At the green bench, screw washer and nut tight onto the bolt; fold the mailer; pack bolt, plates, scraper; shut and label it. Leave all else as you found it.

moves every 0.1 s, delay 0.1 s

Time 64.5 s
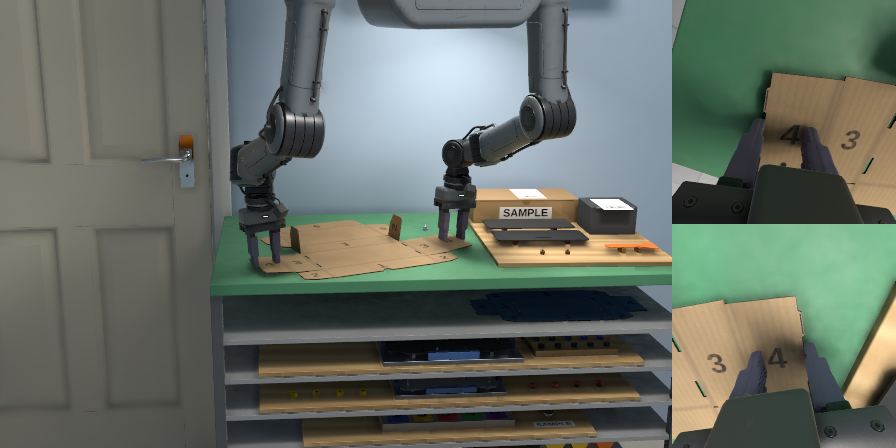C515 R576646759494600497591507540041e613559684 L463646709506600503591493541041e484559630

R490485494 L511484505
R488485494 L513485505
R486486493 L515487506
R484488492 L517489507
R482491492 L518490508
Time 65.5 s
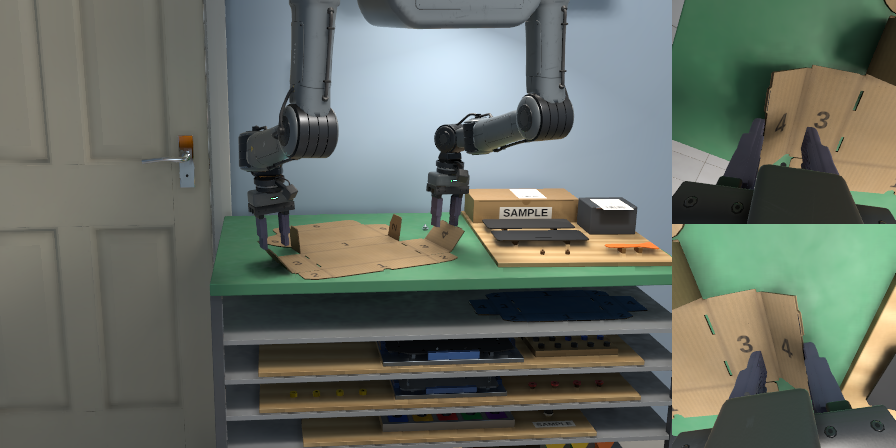C515 R572639757494600497591506540041e611559681 L466639711506600502591494541041e489559629

R513499503 L489499493
R508489492 L501489488
R500490471 L522490480
R497496453 L537496472
R494499448 L543499470
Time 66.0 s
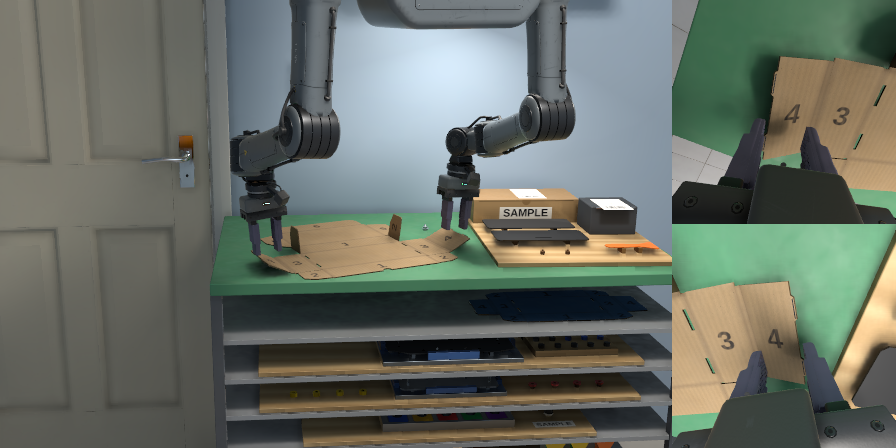C515 R577639754493600497591508540040e612559676 L466639704507600503591492540040e492559624

R491505456 L540505477
R487517465 L534517486
R489519478 L523518494
R495510491 L510509498
hold
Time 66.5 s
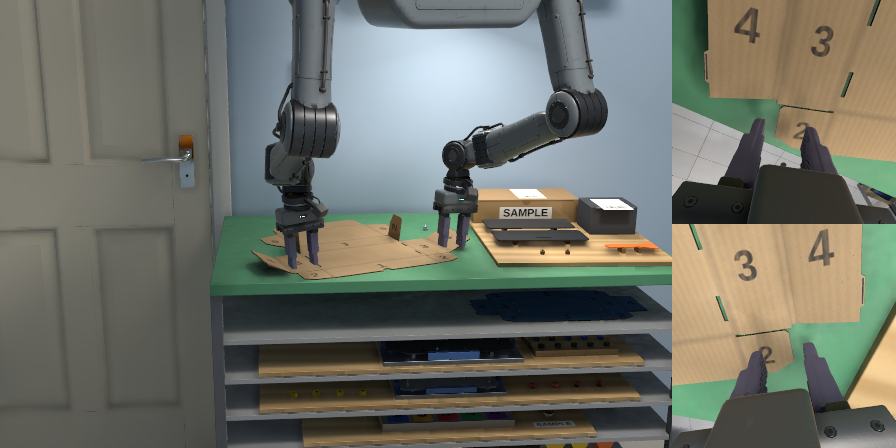C515 R572644732493600497591508540040e622555665 L485644693507600503591493540040e491555610

hold
hold
R500500500 L500501500
R500501500
R499505500 L501505501
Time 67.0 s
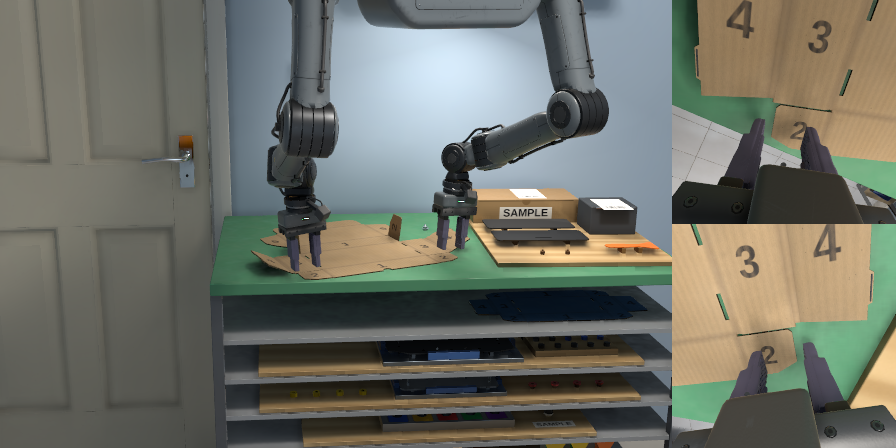C515 R571645731493600497591508540040e622555665 L486645693507600503591492540040e491555610

R498509500 L502509501
R498511500 L502511502
R497511499 L503511502
R494506498 L506507503
R492501496 L507502504
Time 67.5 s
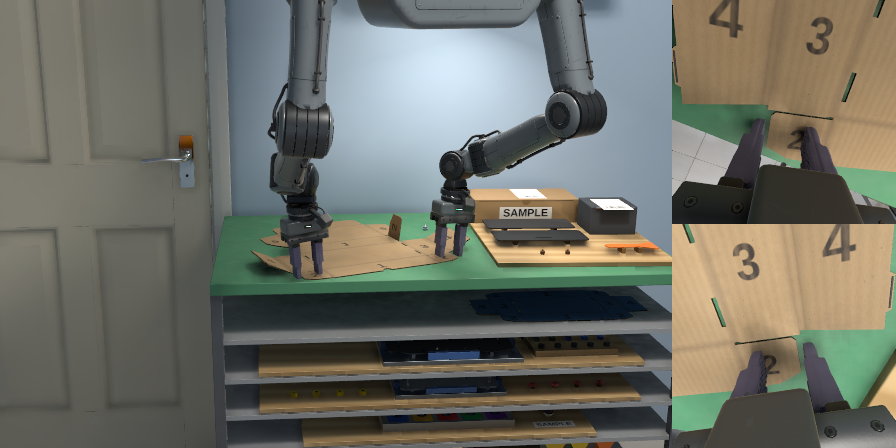C515 R570649731493600497591508540041e622555668 L487649694507600503591493540040e489556612

R494501497 L506501503
R496500498 L505500502
R496495498 L505495502
R496488498 L506488502
R493483497 L508483503
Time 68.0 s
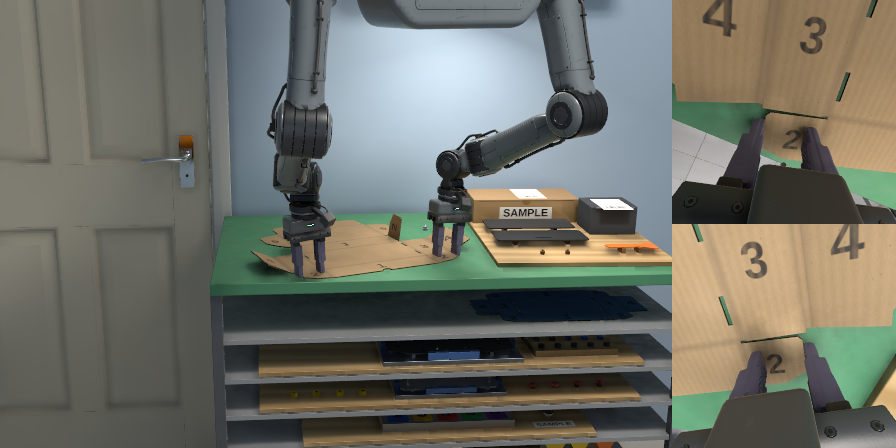C515 R569648730494600497591507540041e623555668 L488648695506600502591494541041e488556612

R493484497 L508484503501501498500
R500494501498500505500 L499494500503501495500e513500499
R509506504496500509500 L491506497504500491500e518501503
R509513503495500511500 L491512496504500489500
R502513500495500510500 L499512499505500490500
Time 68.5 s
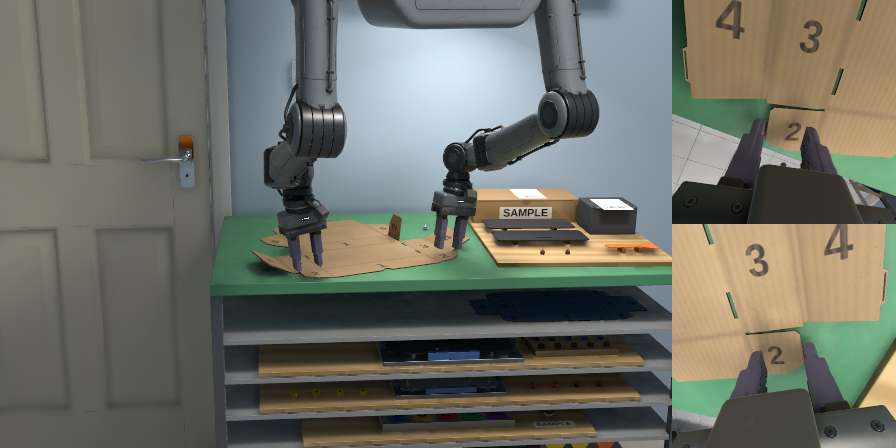C515 R570644731487599495591514540040e617555663 L487645695512599506591486540040e494556611

R495507498497500507500 L505507502504499493500
R492500496499500504500 L508501503501500496500
R493492496499500502500 L509492504501500498500
R490484495 L510484505501500498500
R485480493499500502500 L515480506
